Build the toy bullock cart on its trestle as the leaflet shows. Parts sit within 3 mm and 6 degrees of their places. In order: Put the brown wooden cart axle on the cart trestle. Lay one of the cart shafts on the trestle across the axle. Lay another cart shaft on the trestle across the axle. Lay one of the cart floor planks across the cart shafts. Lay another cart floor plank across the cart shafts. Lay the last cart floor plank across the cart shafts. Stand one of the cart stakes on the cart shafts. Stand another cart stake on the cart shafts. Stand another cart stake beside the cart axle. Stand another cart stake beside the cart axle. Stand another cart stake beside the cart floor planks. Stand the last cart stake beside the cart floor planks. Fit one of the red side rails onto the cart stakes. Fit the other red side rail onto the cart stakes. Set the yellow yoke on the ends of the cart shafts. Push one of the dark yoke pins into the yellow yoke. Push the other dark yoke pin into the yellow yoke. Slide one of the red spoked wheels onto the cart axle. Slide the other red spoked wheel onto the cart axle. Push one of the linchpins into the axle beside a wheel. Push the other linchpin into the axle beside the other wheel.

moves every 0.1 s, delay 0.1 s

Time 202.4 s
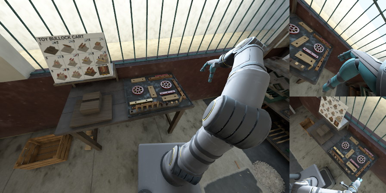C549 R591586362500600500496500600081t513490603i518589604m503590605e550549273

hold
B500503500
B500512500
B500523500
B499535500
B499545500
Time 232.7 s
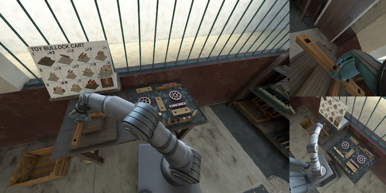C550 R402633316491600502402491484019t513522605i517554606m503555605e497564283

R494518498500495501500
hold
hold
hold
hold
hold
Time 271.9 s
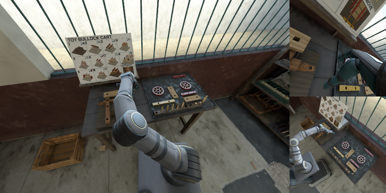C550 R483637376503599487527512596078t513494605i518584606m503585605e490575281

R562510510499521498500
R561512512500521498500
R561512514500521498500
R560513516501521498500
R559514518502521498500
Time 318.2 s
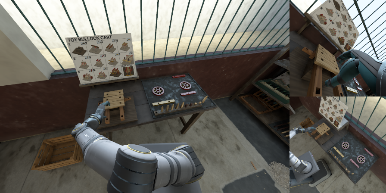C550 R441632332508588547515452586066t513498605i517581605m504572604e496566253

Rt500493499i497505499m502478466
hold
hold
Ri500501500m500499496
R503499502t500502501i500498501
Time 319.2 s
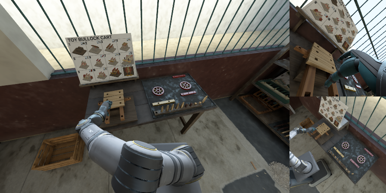C550 R448630336509589545521454586045t512500605i513577605m505536563e499562255

R562495527495515505500t500503498i500490500
R563495524495517506500t500506499i500496500
R564496522495518506500t500510500i500497500
R564496519495519506500t500502500i500495499
R565496517495519507500i500498500
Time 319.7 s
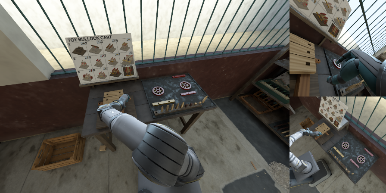C550 R475628347511593535544464582029t513509605i513566606m505536563e510555261

R566496515495519508500t500503500
R567496515495519508500i500497500
R566497515496519508500t501510499i501491499m500500498
R566497515496519508500t500503500i500501500m500501500
R566498515497518508500i500503500
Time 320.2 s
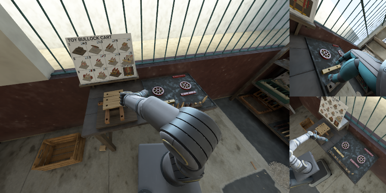C550 R501627353509596526568475569024t513513605i513562605m505536562e524550267

R566498516497518507500m500500501
R566499516498517507500
R566499516498517507500t500499500e501501505
R566499516499516507500
R565499517499516507500
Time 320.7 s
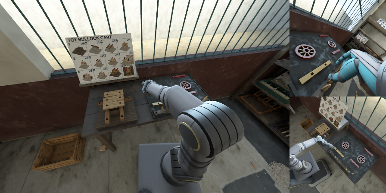C550 R533626360502598520588489546022t513515605i513564605m505536562e532549270

R565500517500515507500
R565501517500513506500
R565502517500510504500
R565502517500507503500
R565503518
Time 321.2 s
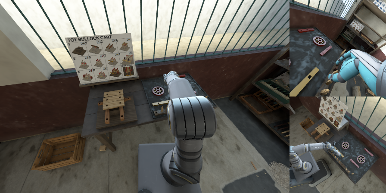C550 R562626367496598518597499526023t513515605i513564605m505536562e526551278

R565503517
R565503516
R565503514
R566503511501500500500
R566503509
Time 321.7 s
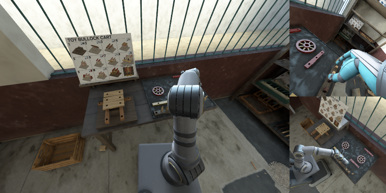C550 R591628374496598518597500523023t513515605i513564605m505536562e531556293

R566505506
R563509503
R555519501
R543530500
R527535500
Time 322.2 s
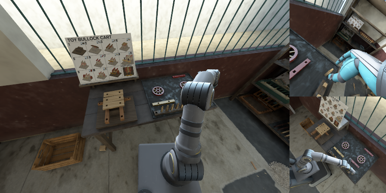C550 R617630376495598519598500522023t513515605i513564605m505536562e546563304

R513533500
R504521501
hold
hold
hold
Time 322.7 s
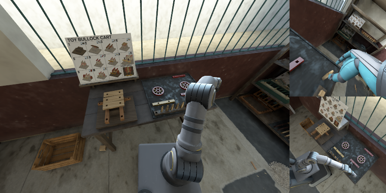C550 R627643376495598519597500523023t513515605i513564605m505536562e552569308

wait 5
R499500500
hold
hold
hold
R500500499500504500500t500504500i500498500
R500500499500508500500t500505500i500495500
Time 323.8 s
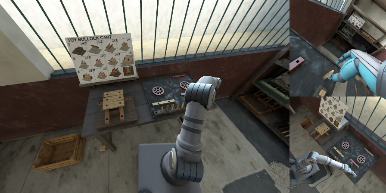C550 R627643376496598519597500523023t513515605i513564605m505536562e552569308

R499501499500512500500
R499501499500515500500i500498500
R499501500500518500500t500507499i500494499m500500498
R499501500500519499500t500502500i500498500m500501500
R499504500500517499500t500506499i500493499m500500499
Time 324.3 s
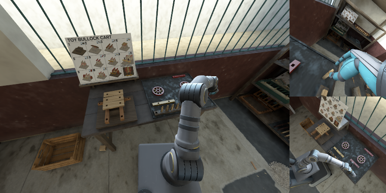C550 R627644376499598520600500504015t513520605i513559605m505536562e547572312

R500508499500514499500t500497500i500502500m500500501
R500517499500509500500
R500524499
R500525500
R500521500
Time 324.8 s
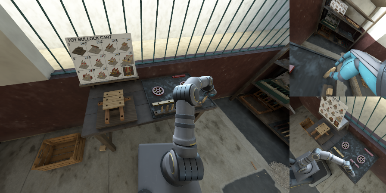C550 R627649376503598520599500485014t513521604i513559605m505536562e544578317

R500513500
hold
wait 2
Rt500502500i500499500
Rt500505500i500497500
hold
